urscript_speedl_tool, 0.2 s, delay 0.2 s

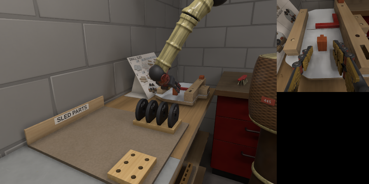R 203 306 1048, 42 50 76, 87 0 -49, 54. Base. Camera 390, -1 29 96, 100 3 0

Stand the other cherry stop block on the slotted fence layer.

speedl(in_tool([0.000, 0.000, 0.067, 0.00, 0.00, 0.00]), a=5)
rq_move(151)
set_base([0.000, 0.000, 0.00])
